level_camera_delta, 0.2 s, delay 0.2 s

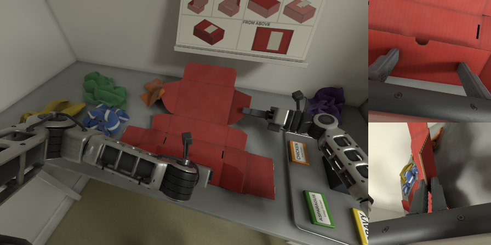R 217 397 402, -83 21 52, 50 70 51, 7. L 25 480 240, 17 81 56, 95 2 -31, 100. Base. Head 9 49. Camera 1357, 0 75 66, 100 0 0

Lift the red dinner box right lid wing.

R503493503489483486493 L499509500498500500501 B500500500 E500500
